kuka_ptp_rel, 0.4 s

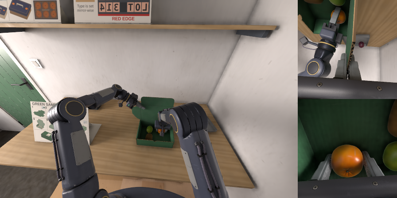R joints -40 57 -32 90 7 33 14, 537 -40 876, 21 0 -98, -1 100 0, 58. L joints 13 44 17 67 24 72 -98, 581 104 1071, 0 -82 -58, 100 0 0, 3. Torso joints 523. Base. Camera 53 17 1556, 79 7 -61, 10 -100 1

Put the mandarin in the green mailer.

R: PTP_REL {A1 0.12, A2 0.06, A3 0.05, A4 -0.01, A5 -0.01, A6 -0.09, A7 -0.05}
R: GRIP(74.0)
L: GRIP(4.3)
